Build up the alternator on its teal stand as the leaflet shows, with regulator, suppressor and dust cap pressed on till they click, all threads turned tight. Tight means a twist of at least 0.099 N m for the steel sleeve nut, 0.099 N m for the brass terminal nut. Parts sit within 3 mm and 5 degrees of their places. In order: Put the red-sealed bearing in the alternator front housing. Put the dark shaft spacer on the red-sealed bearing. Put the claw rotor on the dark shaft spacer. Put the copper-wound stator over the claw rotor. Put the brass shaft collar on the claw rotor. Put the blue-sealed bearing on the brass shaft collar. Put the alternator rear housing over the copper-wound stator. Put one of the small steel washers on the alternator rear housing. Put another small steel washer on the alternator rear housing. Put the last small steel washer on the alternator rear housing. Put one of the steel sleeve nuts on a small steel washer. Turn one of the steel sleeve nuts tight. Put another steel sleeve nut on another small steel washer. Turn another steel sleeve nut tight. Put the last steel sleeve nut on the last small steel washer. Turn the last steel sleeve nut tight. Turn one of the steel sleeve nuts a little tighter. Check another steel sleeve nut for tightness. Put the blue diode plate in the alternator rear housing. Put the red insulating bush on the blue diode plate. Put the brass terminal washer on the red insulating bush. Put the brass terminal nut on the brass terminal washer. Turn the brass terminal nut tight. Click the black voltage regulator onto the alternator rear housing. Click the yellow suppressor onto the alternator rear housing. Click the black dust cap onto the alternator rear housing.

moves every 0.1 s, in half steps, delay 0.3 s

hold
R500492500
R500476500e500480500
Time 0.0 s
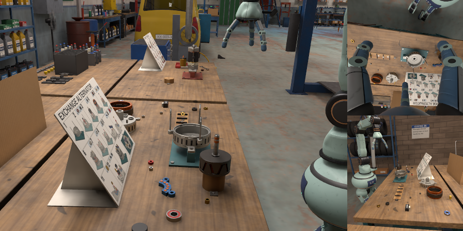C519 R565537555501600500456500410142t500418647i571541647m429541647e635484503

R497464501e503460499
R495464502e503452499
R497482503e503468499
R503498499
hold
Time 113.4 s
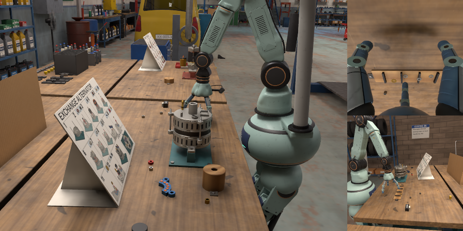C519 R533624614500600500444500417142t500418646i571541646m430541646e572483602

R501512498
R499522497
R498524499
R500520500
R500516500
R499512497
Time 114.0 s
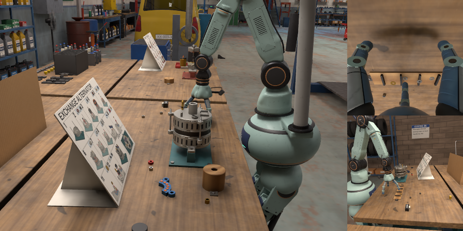C519 R533627614500600500444500417142t500418646i571541646m430541646e569484602

R493506495
R488502493
R484502491
R484502491
R484502491m500501501
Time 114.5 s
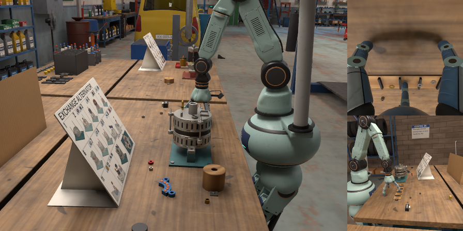C519 R532630613500600500444500417142t500418646i571541646m429541646e565486603

R484500491
R484500491
R488502493
R493502497
R496500498
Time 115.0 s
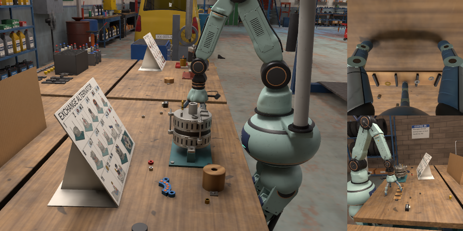C519 R528630611500600500444500417142t500418646i571541646m428542647e563487602

R500494500
R500484500m501499500
R500476500
R500472500
R500482500
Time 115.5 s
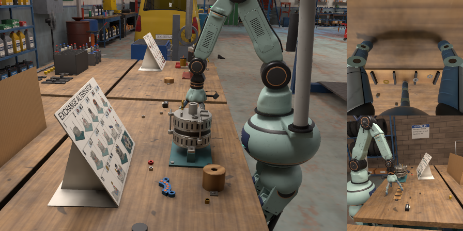C519 R527629610500600500444500417142t500418646i571541646m429542647e563487601

R500494500
hold
hold
R502486494
R504474486
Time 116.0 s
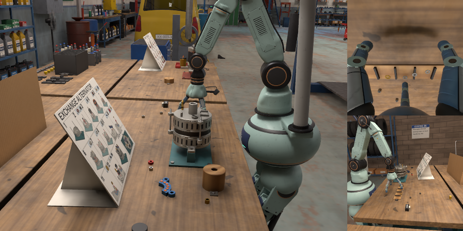C519 R527624610500600500444500417142t500418646i571541646m429541647e567485601

R510482467
R516498448
R518510438
R518514438
R515512450
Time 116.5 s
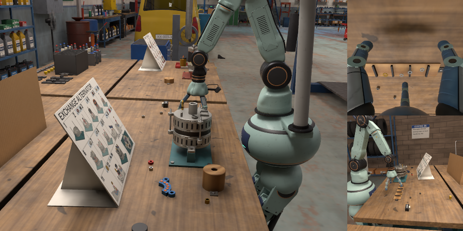C519 R528621605500600500444500417142t500418646i571541646m429541647e571483598

R511508463
R506504481
hold
hold
hold
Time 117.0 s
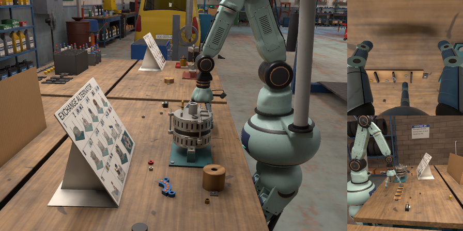C519 R532624592500600501444501417142t500418646i571541646m429541647e571483593

hold
hold
hold
R498512499
R498522499
R497524501
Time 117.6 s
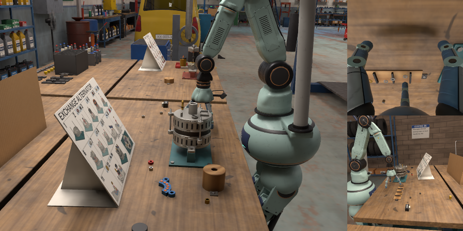C519 R532624592500600500444500417142t500418646i571541646m429541647e571483593

R499518502
R502516501
R500514500
R492508503
R483502508
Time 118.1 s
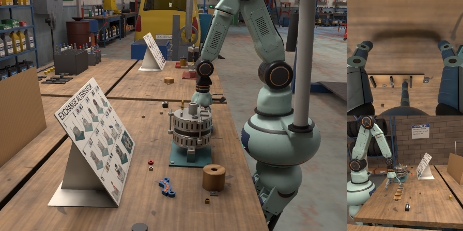C519 R532629592500600500444500417142t500418646i571541646m429541647e566485593

R480502511
R479502513
R482502512
R485500511
R489500506
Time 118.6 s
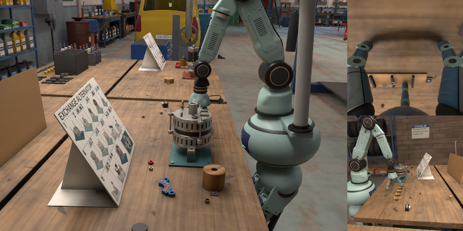C519 R528630593500600500444500417142t500418646i571541646m429541646e563487594

hold
R500494500
R500484500
R500476500
R500474500
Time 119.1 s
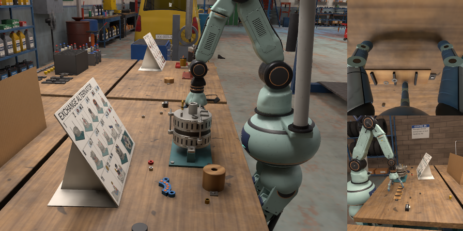C519 R526630595500600500444500417142t500418646i571541646m429541646e562487595

R500482500
hold
hold
hold
R497498501500504500500t500512500i489494500m510494500
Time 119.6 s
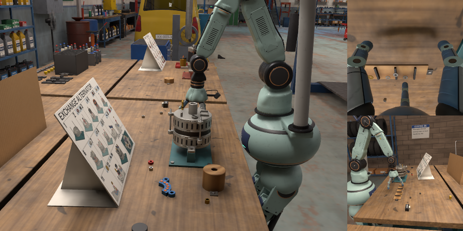C519 R526625595500600500444500417142t500418646i571541646m429541647e567485595

R496498500500506500500t500513500
R494500499499506502500t500511500i490494500m509495500
R494500499499508502500t500507500i491494499m509495499
R493498501500510500500t500505500i490494500m510495500
R491498501500510500500t500505500i490494500m510495500
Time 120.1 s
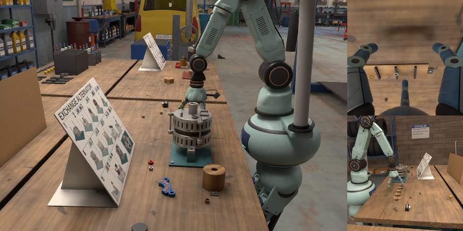C519 R525624595500600500442500419125t500430646i561535647m439535647e567485595

R491500501500510500500t500505500i489494500m510494500
R491500501500512500500t500507500i489494500m510494500
R488498502500514500500t500508500i489494499m510494500
R487498501500514500500t500509500i489494495m510494496
R487498501500516500500t500509500i490494491m510494492
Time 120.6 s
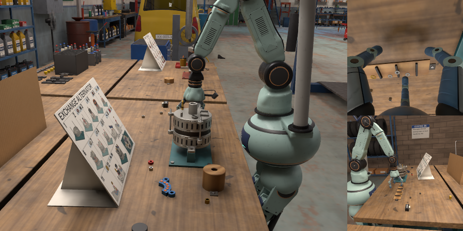C519 R523624595500600500435500424097t500439647i546526646m453527647e566485595

R487498501500518500500t500508500i489494488m512493487
R484498502500518500500t500511495i490494491m511494490
R484498502500518500500t500512492i491495495m510494494
R485498500498518499500t500512489i492495498m509495498
R485496500500518500500t500513490i495497499m505497499
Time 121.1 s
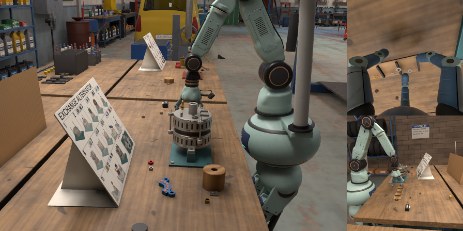C519 R519624596500600500424500435060t500453646i529516636m471517636e565486595

R484496502500520500500i495497500m505497500
R484498502500520500500t500507498
R484498502500518500500t500505500
R485498500500518500500t500505500
R483498499500518500500t500506500
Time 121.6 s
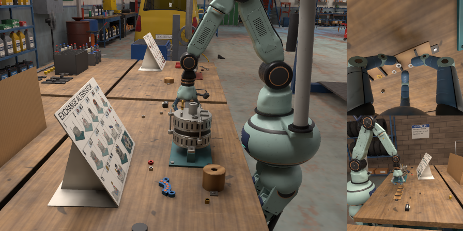C519 R515623596500600500414500450032t500472632i519511633m481511633e563487595

R482498501499518502500t500504499i497499498m503498498
R484498502499520502500t500502500i500501500m500500499
R486498503500520500500i501500500
R487500501500518500500i501500501m499501501
R487500501500518500500
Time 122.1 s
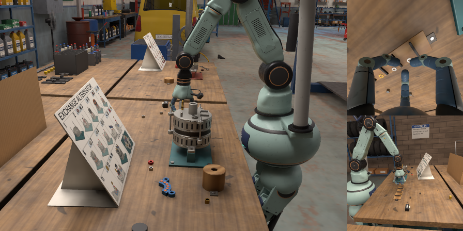C519 R511622596500600500406500465023t500480632i516510632m484509632e561488595

R487502499500518500500
R489504500500518500500
R493506501500518500500
R495506502500516500500
R496506500500514500500
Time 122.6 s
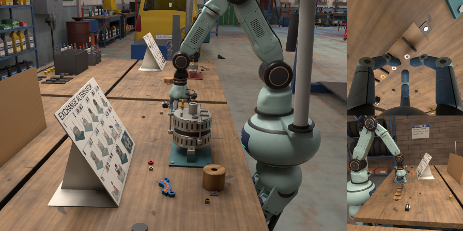C519 R507623596500600500402500482024t500480633i517510633m483510633e559489595

R496506500500512500500
R496506500500512500500
R498506499500512500500
R498508499499510502500
R500508500499508502500
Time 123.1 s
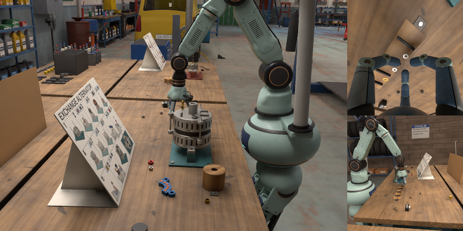C519 R506624597500600500400500496024t500480633i517510633m483510633e557490595

R500506500500508500500
R500504500500506500500
R500504500500504500500
R500504500500504500500
hold
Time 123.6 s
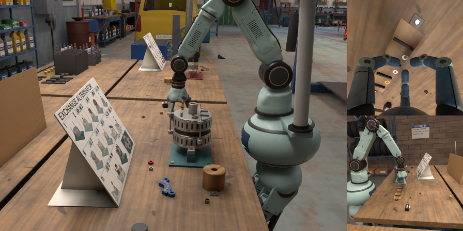C519 R505626596500600500400500505024t500480633i517510633m483510633e556491595

hold
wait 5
R500516500
R500532500
R500534500
R500526500
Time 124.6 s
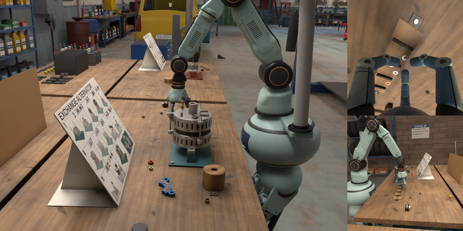C519 R505627596500600500400500507024t500480633i517510633m483510633e555492595

R500514500
hold
R500502500
Rt500505500i496498500m504497500
hold
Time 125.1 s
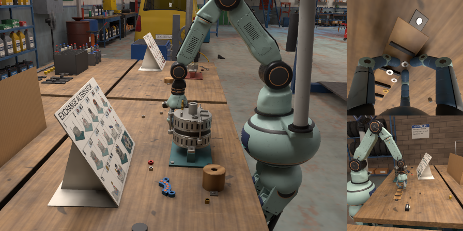C519 R505633596500600500400500507024t500480632i517510633m483510633e550495595

Ri496498500m504497500
Rt500504500i496498500m504498500
Ri496498500m504498500
Rt500504500i496498500m504498500
Rt500501500i500500501m500500501
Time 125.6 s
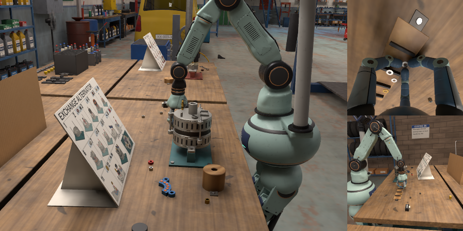C519 R505633596500600500400500507014t500485632i513508632m487507632e550495595

Rt500501499i497498498m503499498
Rt500502497i495497496m505497496
hold
Rt500503498
hold
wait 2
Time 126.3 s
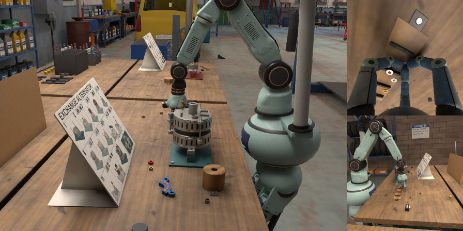C519 R505633596500600500400500507010t500487632i511506632m489506632e550495595

R500480500501504498500
R501456498501506498500
R505430493500508500500
R509416484500512500500
R513406469500514500500
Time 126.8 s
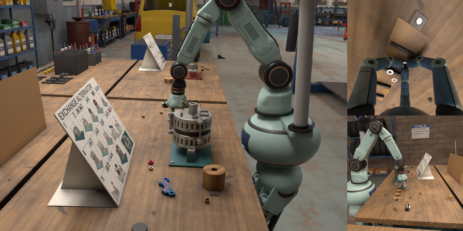C519 R505632596500600500400500508010t500487632i511506632m489506632e551494595

R519410456498514499500
R526418439498516499500
R532432426500516500500
R535446417501514498500
R537456409499514497500
